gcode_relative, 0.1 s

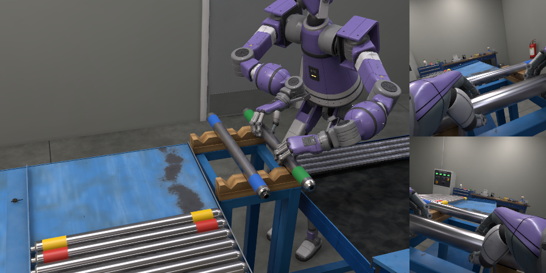R 583 178 983, 50 27 -83, 84 -41 37, 28, tips 14 24 124, 22 68 126, 5 65 124, -12 64 122. L 648 315 981, 10 -52 -85, -84 41 -36, 26, tips 15 -25 124, 22 -68 126, 5 -65 124, -13 -61 121. Base. Camera 1777 1108 1843, -60 -62 -50, -73 69 2

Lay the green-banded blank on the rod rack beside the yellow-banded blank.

T1 G91 G1 X0.9 Y-1.8 Z14.3 A0.0 B0.0 C0.0 S12.8
T2 G91 G1 X1.0 Y-1.5 Z14.7 A0.1 B-0.1 C0.5 S11.3
T2 M100 (thumb) -0.4 -1.3 -0.1
T2 M100 (index) -0.2 -1.8 0.2
T2 M100 (ring) 0.7 0.9 -0.1
